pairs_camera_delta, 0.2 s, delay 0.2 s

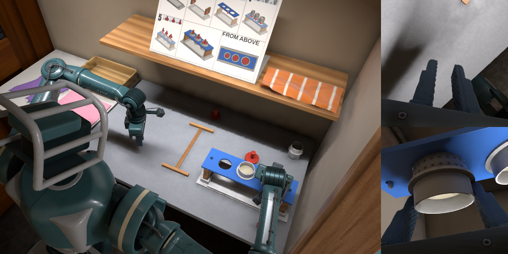R 287 169 1033, 26 12 96, -90 -34 28, 67. L -192 50 1141, -3 68 73, -2 73 -68, 20. Base. Camera 1012, 3 -68 -73

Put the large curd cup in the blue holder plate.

R: position x=+0 y=+7 z=+7 grip=-10 | L: position x=+0 y=+0 z=+0 | base forward=+0 left=+0 turn_left=+0.0
